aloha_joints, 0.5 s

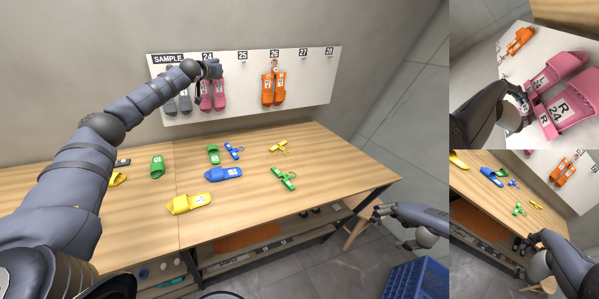R joints 67 93 -69 127 92 -50 -2, 420 -324 126, 1 2 -100, 82 57 2, 39, tips 15 20 124, 24 73 125, 6 74 125, -10 40 67, -21 39 59. L joints 91 40 -72 66 43 -36 -44, 824 334 367, 80 56 -21, -57 82 2, 24, tips 16 -26 124, 25 -64 126, 7 -64 125, -10 -43 56, -22 -42 51. Torso joints 672. Base. Head 19 40. Camera 130 27 543, 73 25 -64, 32 -95 0
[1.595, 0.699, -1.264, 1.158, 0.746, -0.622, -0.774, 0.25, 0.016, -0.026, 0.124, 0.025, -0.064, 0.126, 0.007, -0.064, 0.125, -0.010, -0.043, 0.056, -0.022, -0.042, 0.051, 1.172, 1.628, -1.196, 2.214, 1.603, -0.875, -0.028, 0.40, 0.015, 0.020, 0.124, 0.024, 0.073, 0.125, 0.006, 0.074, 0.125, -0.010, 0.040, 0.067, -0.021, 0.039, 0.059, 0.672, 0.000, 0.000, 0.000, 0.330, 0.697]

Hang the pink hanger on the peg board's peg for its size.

[1.595, 0.696, -1.264, 1.152, 0.749, -0.619, -0.778, 0.46, 0.015, -0.016, 0.124, 0.024, -0.078, 0.125, 0.007, -0.075, 0.125, -0.010, -0.042, 0.060, -0.022, -0.041, 0.054, 1.172, 1.627, -1.196, 2.213, 1.603, -0.876, -0.027, 0.40, 0.015, 0.020, 0.124, 0.024, 0.073, 0.125, 0.006, 0.073, 0.125, -0.010, 0.040, 0.066, -0.021, 0.040, 0.059, 0.672, 0.000, 0.000, 0.000, 0.332, 0.697]
